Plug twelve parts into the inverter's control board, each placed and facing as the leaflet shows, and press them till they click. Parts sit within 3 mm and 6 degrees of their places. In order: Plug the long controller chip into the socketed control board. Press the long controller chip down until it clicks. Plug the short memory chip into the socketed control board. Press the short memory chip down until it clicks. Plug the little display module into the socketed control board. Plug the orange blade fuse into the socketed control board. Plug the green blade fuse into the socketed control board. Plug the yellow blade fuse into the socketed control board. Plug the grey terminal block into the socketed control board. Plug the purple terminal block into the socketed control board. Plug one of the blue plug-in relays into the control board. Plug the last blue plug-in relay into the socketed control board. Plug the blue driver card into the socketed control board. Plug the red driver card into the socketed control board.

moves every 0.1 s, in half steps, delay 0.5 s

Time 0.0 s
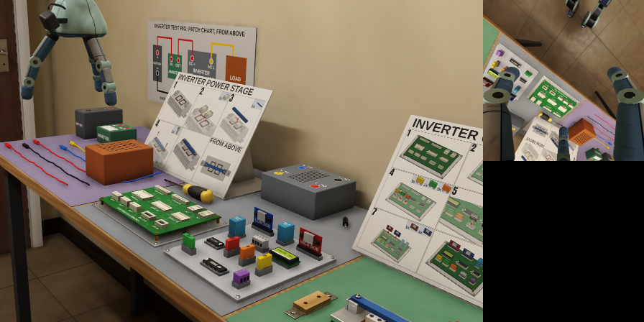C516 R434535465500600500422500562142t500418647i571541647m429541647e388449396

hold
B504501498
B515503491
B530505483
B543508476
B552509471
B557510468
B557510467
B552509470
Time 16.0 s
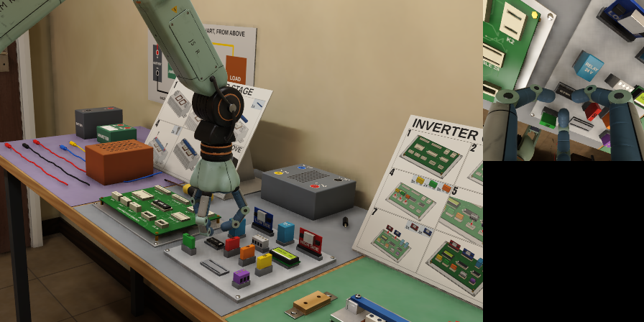C516 R492604483500600500565500424028t500478633i519511633m481511633e447475450

R500514500t500506500i496497500m505497500
R500508500
R500504500i496497500
R500502500t500504500i495497500m505497500
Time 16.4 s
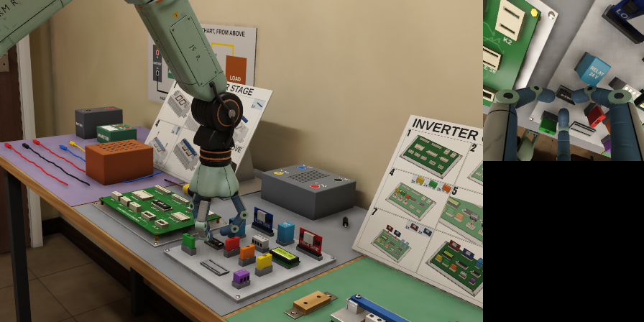C516 R492608483500600500566500425028t500478633i519511633m481511633e449477451

Rt500504500i495498500m505497500
Ri500500499m501500499
Rt500500498i496499497m504498496
Rt500501497i495498495m505497495
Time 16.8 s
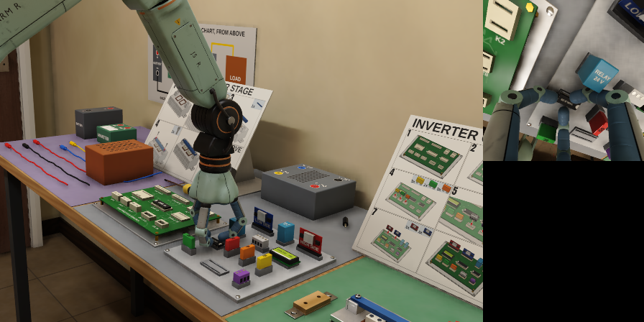C516 R491610483500600500566500425018t500483633i515509633m485509633e449478452

Rt500500498
Ri495498497m505498497
Rt500501500i495499498
R500498500
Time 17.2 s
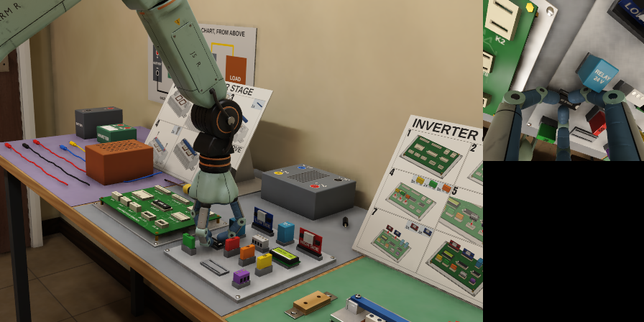C516 R491610483500600500566500425016t500485633i515508633m486508634e449478452

R500482500
R500462502502494500500m506499497
R495452505502466500500i494499497
R492454508500438500500
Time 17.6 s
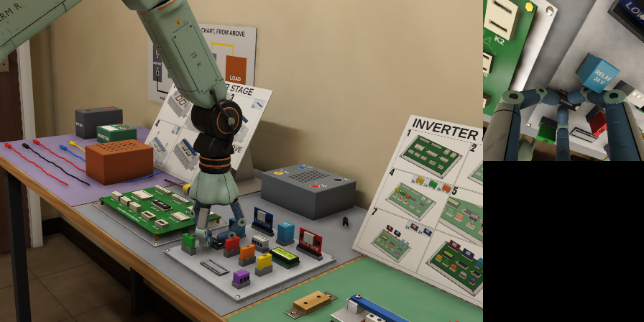C516 R492610483500600500566500425016t500485632i515507633m486507633e449478452

R488464518500422500500
R484476523500414500500
R484484523500412500500
R482490522500414502500
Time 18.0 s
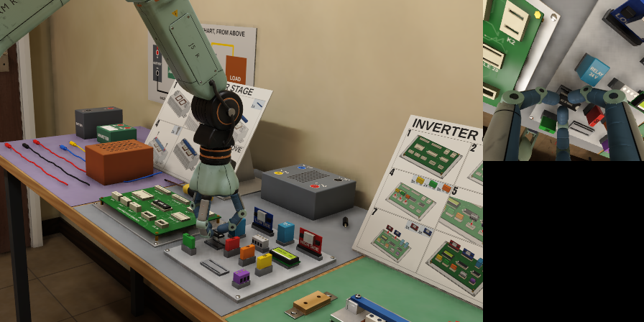C516 R491603484500600501574500433016t500485632i515507633m486507633e447474450

R482494522500414502500
R482496524500412500500m506500497
R482498524500412500500
R482500522500412500500
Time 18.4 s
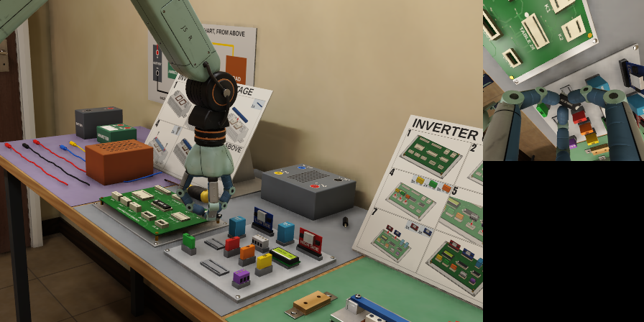C516 R488597488500600501599500489016t500485632i515507633m486507633e442471450

R485500521500412500500t500499500
R485500521500414500500
R482502522502414500500t500501499i495499497m505498497
R482504524500412500500
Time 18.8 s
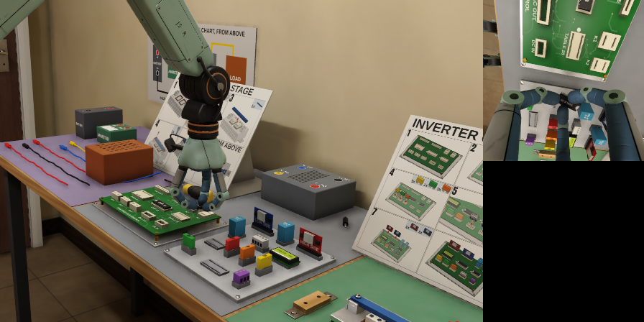C516 R484596493500600500585500553016t500485632i515507633m486507633e440470452

R482506524500412500500
R485506519500430502500
R494502509500466500500
hold
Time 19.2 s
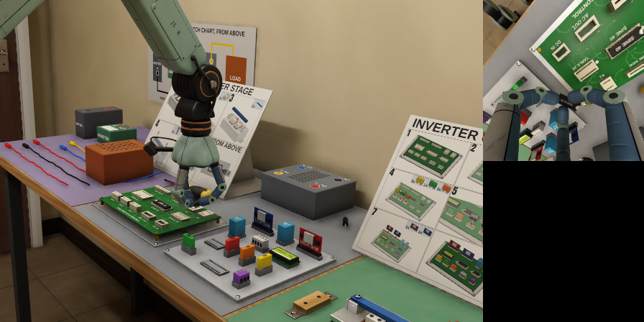C516 R480596498500600500534500594016t500484632i515507633m486507633e439471454

hold
R498502501500492500500
R495504505500480500500
R490512514500454500500
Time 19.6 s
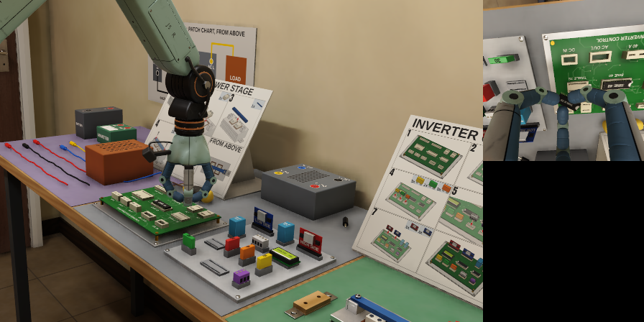C516 R477597502500600500486500599016t500485632i515507633m486507633e438472457

R485522521500430502500
R488528516500434500500
R494530509500452500500
R497520503500474500500
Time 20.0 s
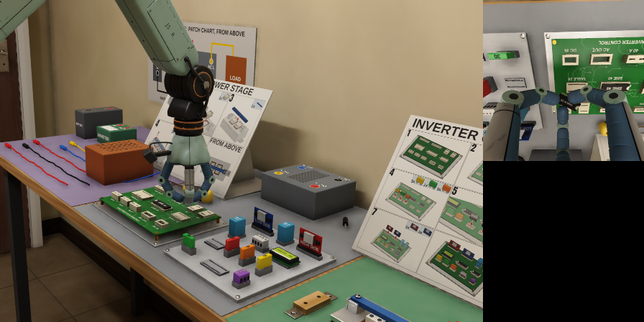C516 R477597502500600500478500598016t500485632i515507633m486507633e437472457

hold
hold
hold
R502504500500506500500
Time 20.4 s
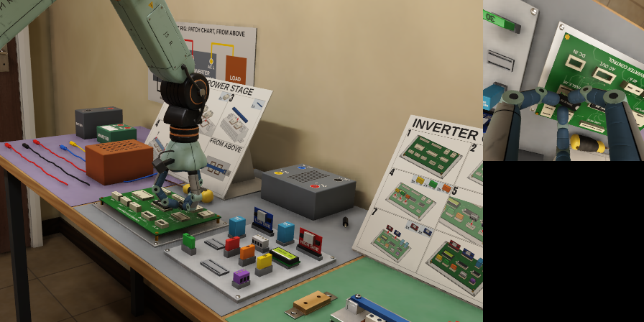C516 R474603506500600500438500578016t500485632i515507633m486507633e438476461

R502508500500510500500
R502508500500508500500
R502506500
R500506500
R500506500
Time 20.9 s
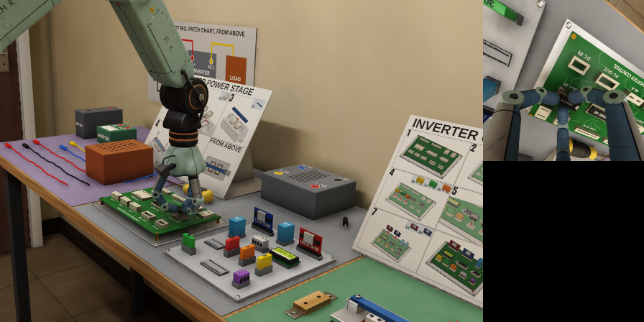C516 R474604506500600500435500576016t500485632i515507633m486507633e439476461

R500506500
R500506500
R500506500i495499498
hold
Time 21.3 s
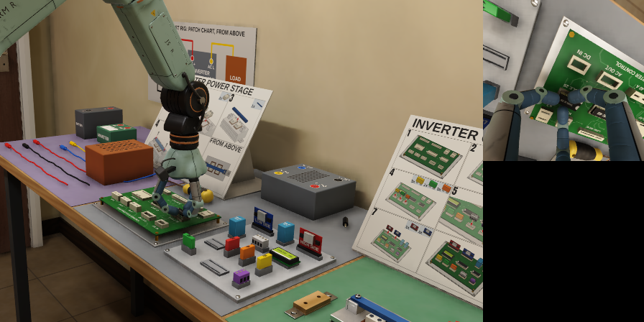C516 R474606506500600500439500579016t500485632i515507633m486507633e439477462

hold
R500500500
R500494500
R500492500
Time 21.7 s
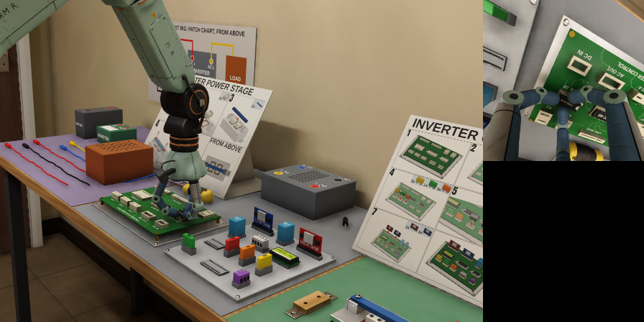C516 R474607506500600500439500579016t500485631i515507632m486507632e439478462

R500490500
hold
hold
hold
R500502500
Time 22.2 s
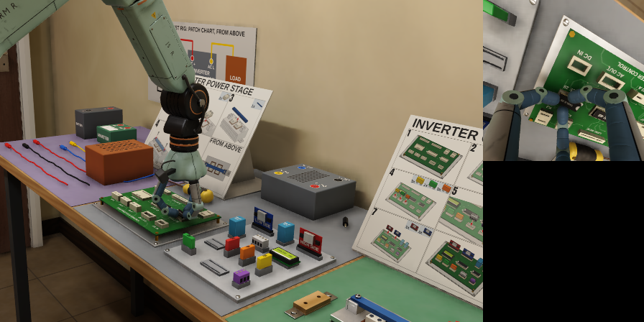C516 R474606506500600500439500579016t500485631i515507633m486507632e439477462

R500504500
R500504500
R500504500
R500506500m505499498
R500506500
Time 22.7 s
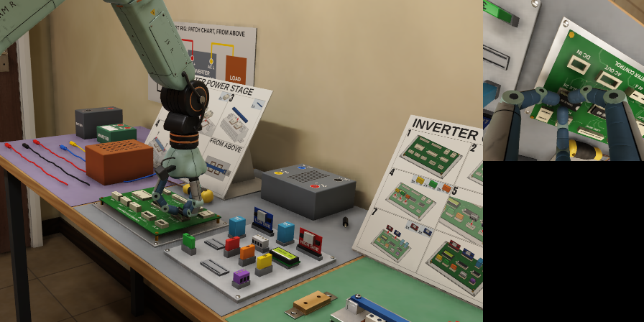C516 R474605506500600500439500579016t500485631i515507633m486507632e439477462

R500506500
R500506500
R500506500
hold
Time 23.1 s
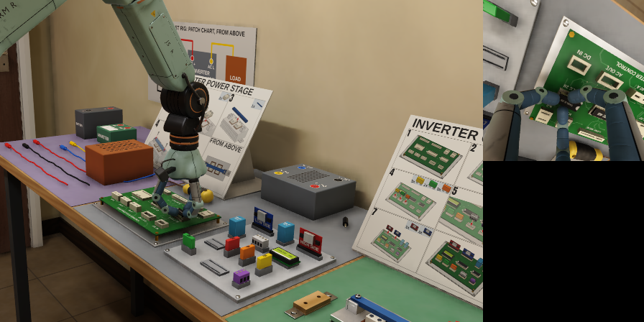C516 R474606506500600500439500579016t500485631i515507633m486507632e439478462

hold
R500500500
R500496500
R500492500
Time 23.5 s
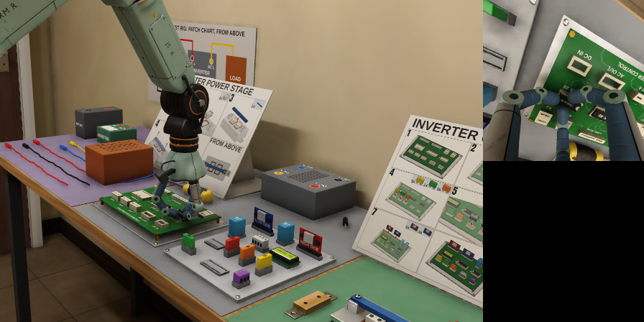C516 R474607506500600500439500579016t500485631i515507632m486507632e439478462

R500490500i494499497
R500492500
hold
hold
hold
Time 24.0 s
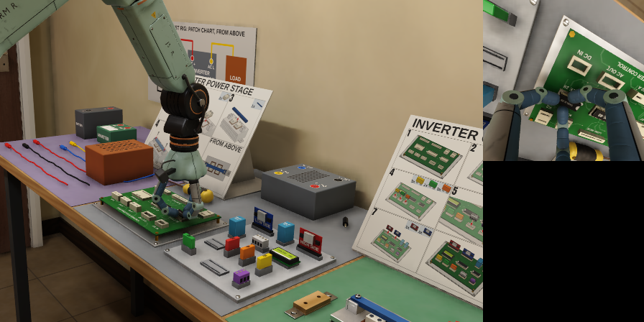C516 R474606506500600500439500579015t500485631i515507633m486507633e439477462

R500502500500502500500
R500504500
R500504498
R500504498
R500504500
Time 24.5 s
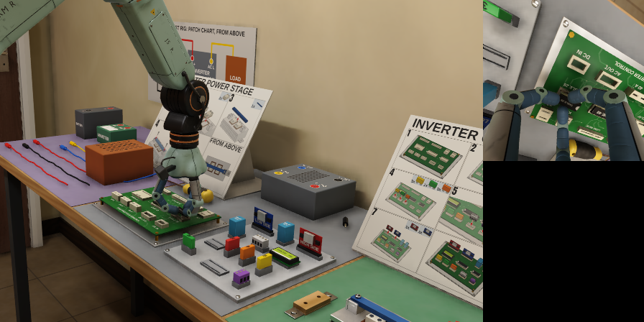C516 R474605506500600500439500579015t500485631i515507633m486507633e439477461

R500506500
R500506500
R500506500
R500506500
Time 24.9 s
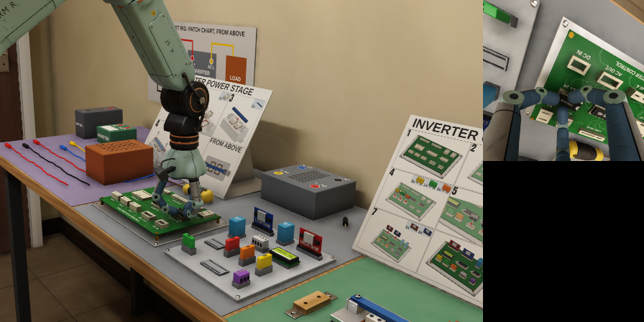C516 R474606506500600500439500580015t500485631i515507633m486507633e439477462

Ri495499498
hold
hold
R500498500
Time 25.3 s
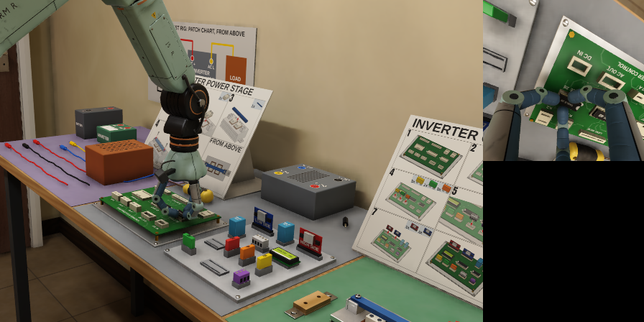C516 R474607506500600500439500580015t500485631i515507633m486507633e439478462

R500494500
R500490500
R500488500
hold
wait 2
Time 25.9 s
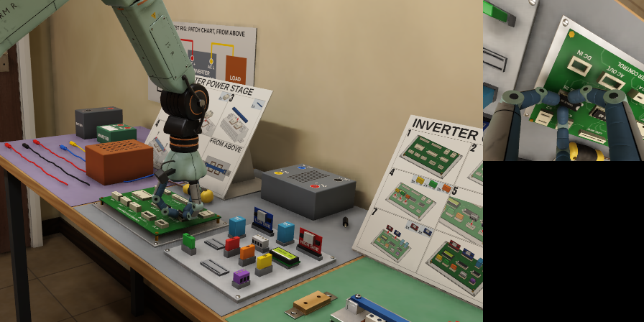C516 R474606506500600500439500580015t500485631i515507633m486507633e439477462

R500502500
R500506500500502500500
R500506500
R500504500
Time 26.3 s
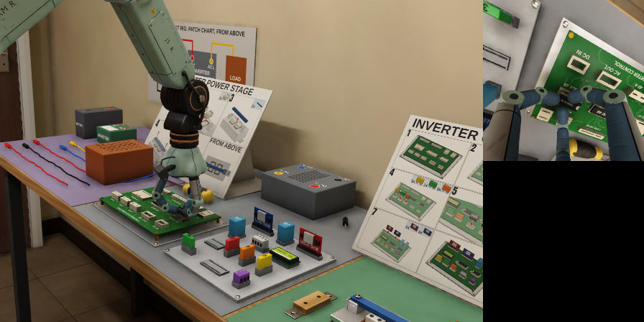C516 R474605506500600500439500580015t500485631i515507633m486507633e439477461

R500504500
R500506500
R500506500
R500506500
R500506500
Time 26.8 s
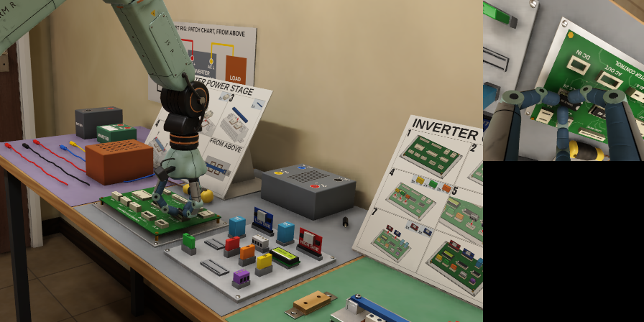C516 R474606506500600500440500580015t500485631i515507633m486507633e439477462

hold
hold
R500500500
R500494500
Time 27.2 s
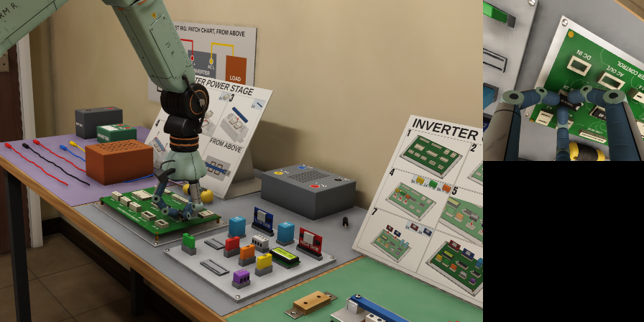C516 R474607506500600500440500580015t500485631i515507633m486507633e439478462

R500490500
R500488500
hold
hold
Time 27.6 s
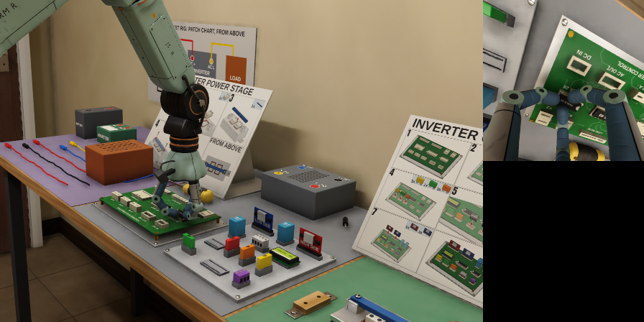C516 R474607506500600500440500580015t500485631i515507633m486507633e439478462

hold
R500502500497500495500
R500502500494498492500
R498502501494498490500
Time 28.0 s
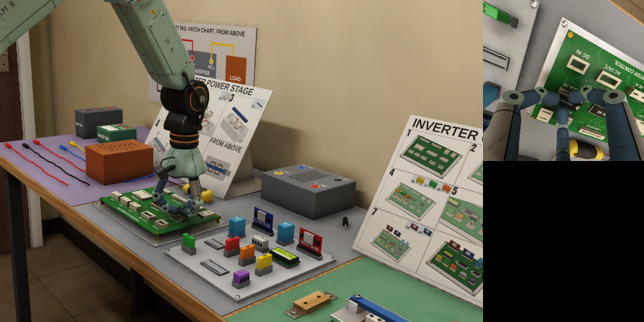C516 R474605506500600500440500580015t500485631i515507633m486507633e439477461

R498502501494498490500
R500502500
R500504500
R500506500
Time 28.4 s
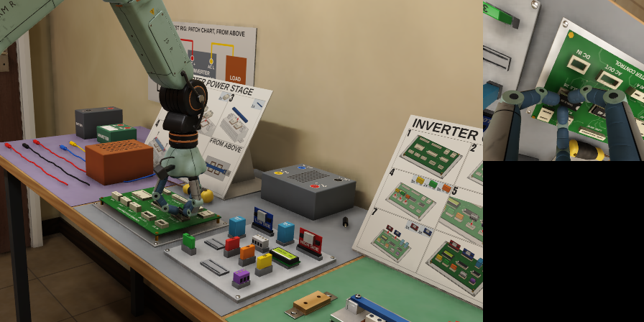C516 R474605506503600498440504580015t500485631i515507633m486507633e438477462

R500506500
R500506500
R500506500m504498498
Ri494500497
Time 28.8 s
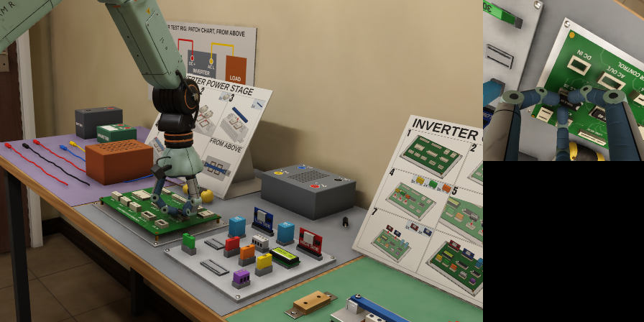C516 R474606506507600495439508579015t500485631i515507633m486507633e437477463

hold
hold
Ri495500498
R502504499
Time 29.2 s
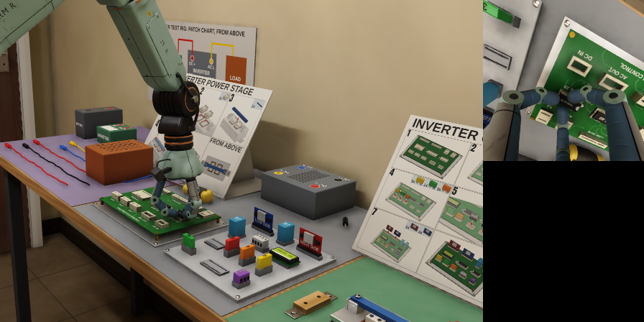C516 R474607506507600495439508579015t500485632i515507633m486507633e437478464

hold
hold
hold
R500502498i497500499m502499499
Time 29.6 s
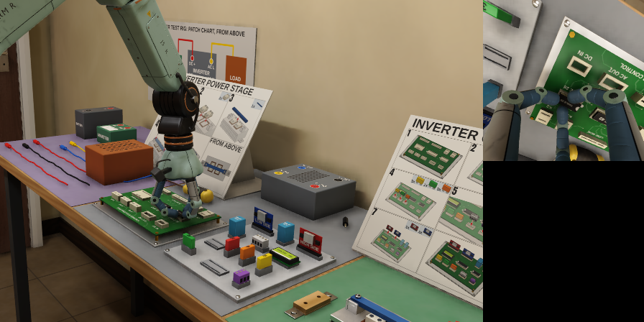C516 R474607506507600495439508579015t500485632i515507632m486507633e437478464

R500500498t500499500i499500500m501500500
Rt500498500i502501500m498501500
Rt500496500i503502500m497502500
R500492500
R500484500t500504501i495499500m505499500
R497488503503498505500t500505501i495499500m505498500
R496498507506494508500m505498500
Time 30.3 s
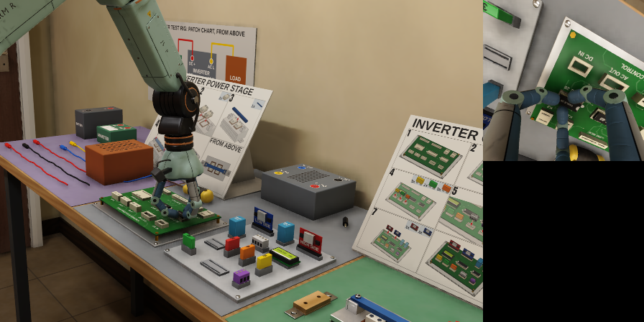C516 R474607506507600495439508579016t500485631i515507633m486507633e437478464

R496502509506492510500t500504501i495498500m505498500
R494502509506492510500t500504500i496498500m505498499
R497506505t500504500i496497500m505497500
R500512502t500505500i496497500m505497500
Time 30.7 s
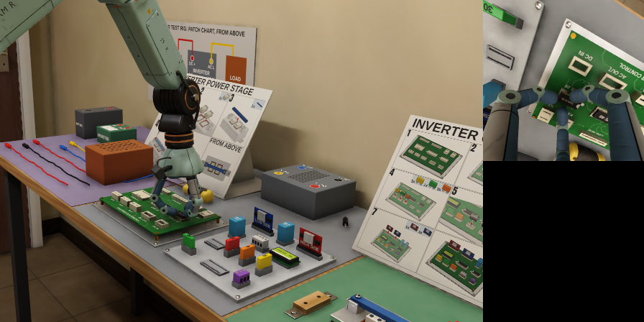C516 R474605506507600495439508579017t500484632i515508633m485508633e437476463

R500514500t500505500i496497500m504497500
R500516498t500505500i496498500m503498500
R499522498t500501499i499500499m501499499
R499526498t500502498i496498497m504497497
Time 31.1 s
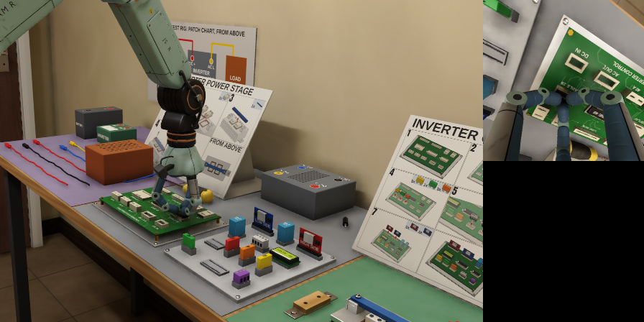C516 R473605507500600500435500576006t500489633i510506633m491505633e438477462

R498528500t500503498
hold
R499524498t500503500
hold
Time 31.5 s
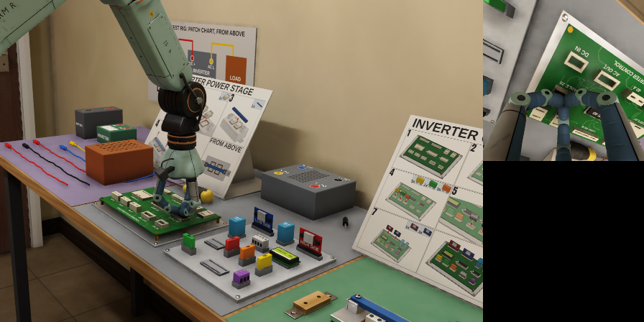C516 R473606508501600501435500576000t500493633i508504633m494504633e439478463

hold
R499526498
R499530498
R499532498
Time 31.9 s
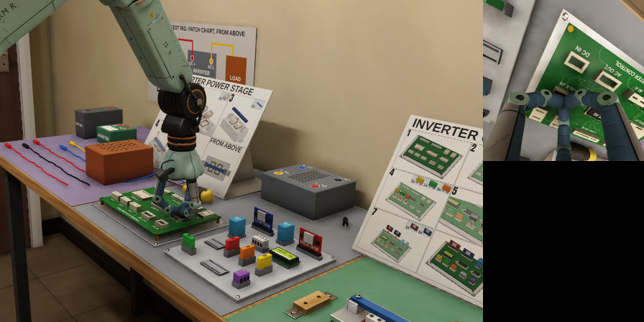C516 R473607508501600501435500576000t500492631i507504630m494505631e439478463

R499534498
hold
R499534498
hold
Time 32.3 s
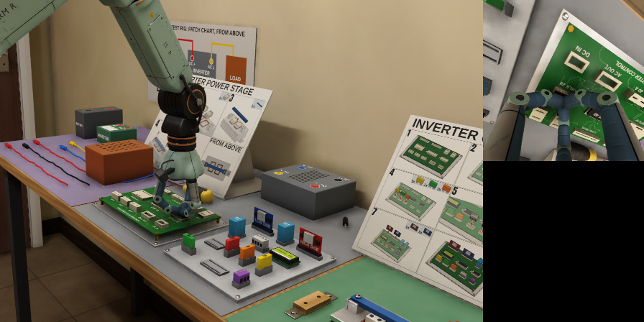C516 R473607508501600501435500576000t500493630i507504630m494505630e439478463

hold
R499508498t500501502i497499502m503497501
R499482498t500497502i501501502m499500501
R499458498t500493502i505503502m494502502
R499444498t500493501i506504501m493503500
R498464500
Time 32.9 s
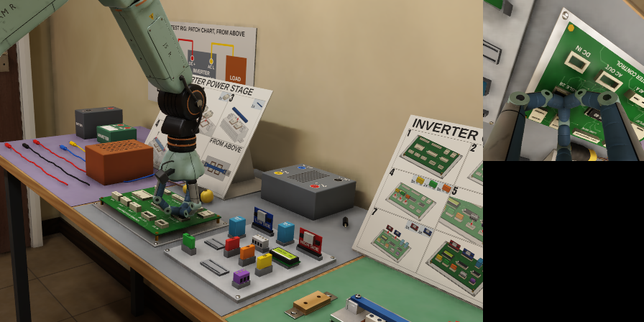C516 R473607508501600501435500576000t500493629i507504629m494504630e439479463

R500488500
R502500500
hold
R500500500t500499500
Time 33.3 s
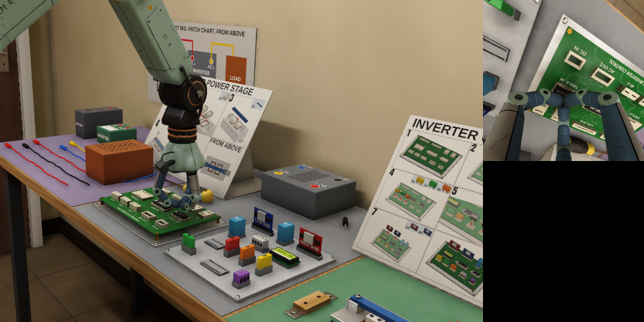C516 R473599507500600500435500576007t500487632i510506632m490506632e436474460

Rt500492506i507504506m493504506
Rt500472515i525514515m475515516
Rt500451516i544525516m456526516
Rt500448509i546526509m454527509
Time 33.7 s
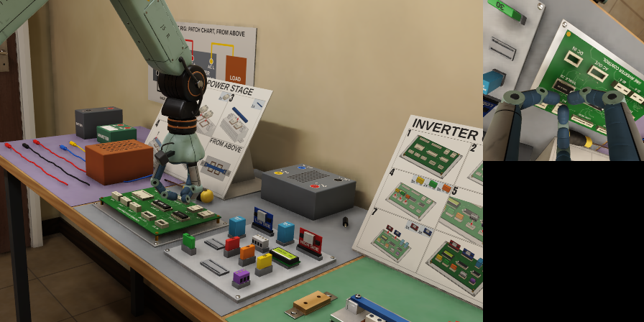C516 R473598507500600500435500576014t500485633i513508633m487507632e436473460

Rt500458500i537522500m463522500
Rt500477496
Rt500490497m491505497
hold
Rt500503500i498499499m502499499
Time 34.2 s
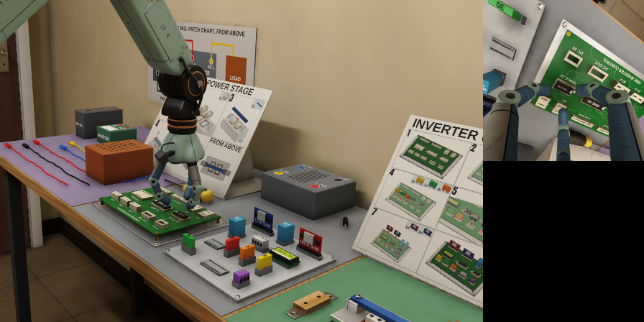C516 R473598508500600500435500576082t500450650i542524649m457525649e436473460

R502490499t500517500i490494500m510494500
R505480495t500514500m510494500
R518476484i491495500m510494500
R536480472t500504499i492495499m509495499
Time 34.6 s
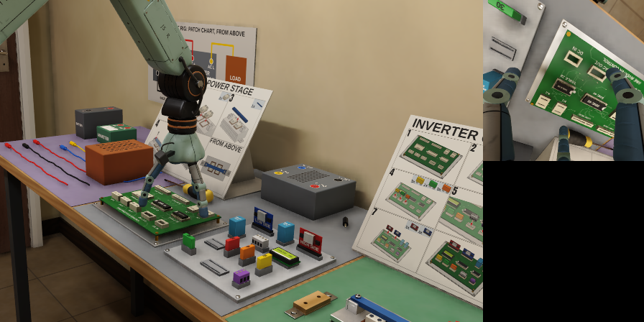C516 R473598508500600500435500576142t500419647i570541647m430541647e436473460

R551484461t500504500i491495500m509495500
R561490453t500504500i491495500m510494500
R568496447t500506500i490494500m511494500
R572500441t500507500i491494500m510494500
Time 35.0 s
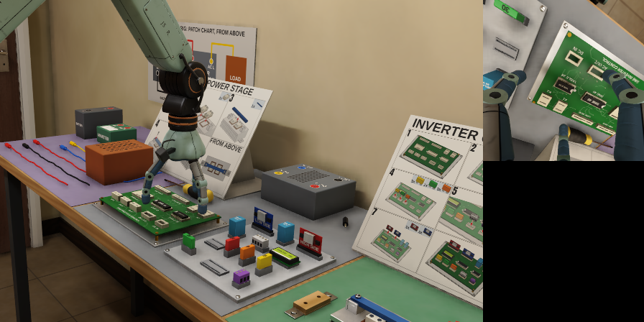C516 R474595507500600500435500576122t500433647i561535647m439535647e436471457

R574500442t500508500i491494500m510494500
R574502442t500508500i490494500m510494500
R573502444500500500500t500508500i490494500m510494500
R574500442t500508500i490494500m510494500
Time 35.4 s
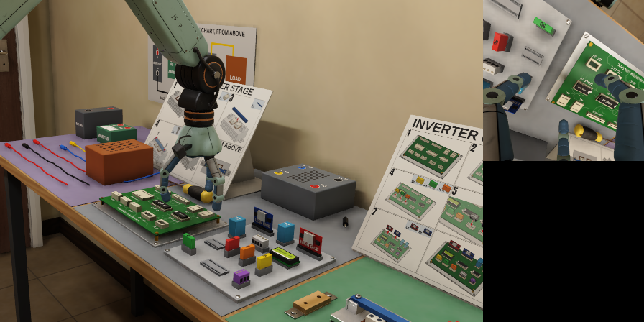C516 R486592498500600500435500576104t500437647i551530647m450529647e441471452

R571502443t500509500i489494500m509495500
R567504446t500512500i495497500m505497500
R561512451t500512500i495497500m504498500
R554520457t500512500
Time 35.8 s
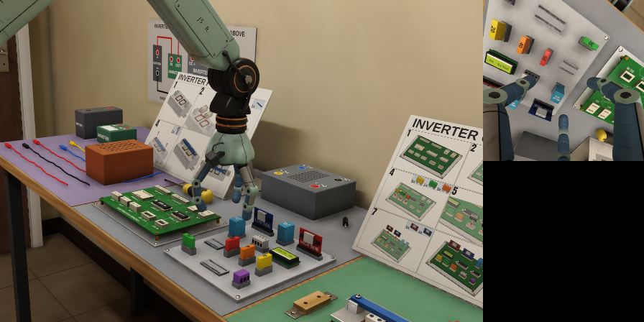C516 R502592485500600500435500576080t500446647i540523647m462522647e449474446

R541528469t500502500i494497499m505497499
R527532480t500502500i499500500m501500500
R515532489t500502500
R505528495i501501500
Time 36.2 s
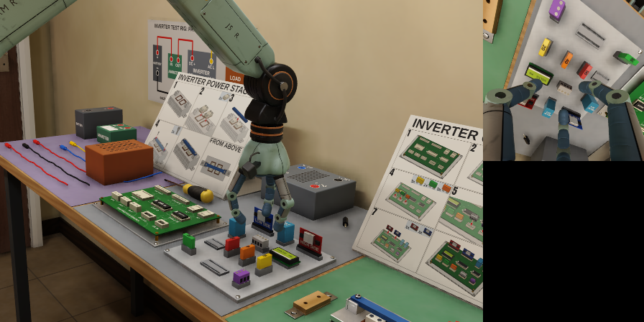C516 R518592473500600500435499576057t500458647i530517647m471517647e457479441

R500516498
R498506500m499500500
hold
hold
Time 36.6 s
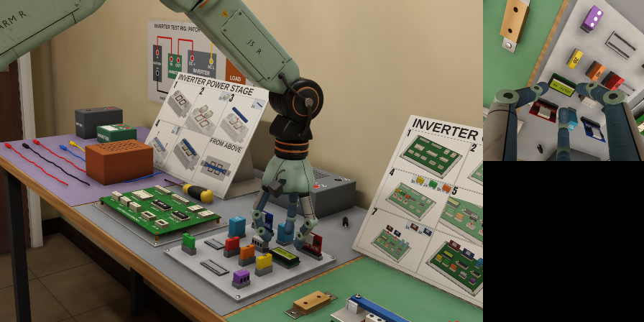C516 R526599466500600500435500576048t500465647i527515647m474515646e462485440

R501506502
R503514503
R502518500
R500516500t500505500i496497500m504497500
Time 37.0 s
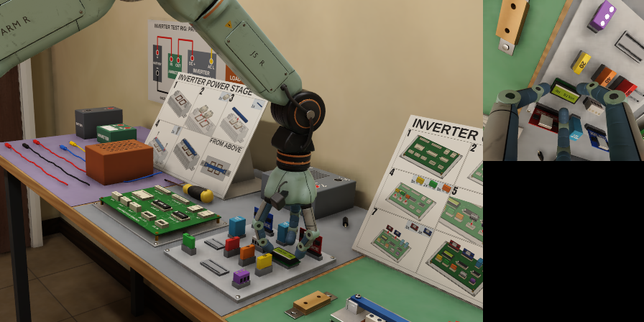C516 R526602466500600500435500576048t500468647i527516647m473516647e463486440

R500512500
R500508500t500505500i496497500m504498500
Rt500505500i495497500m505498500
R500502500t500500499i495498500m505498500
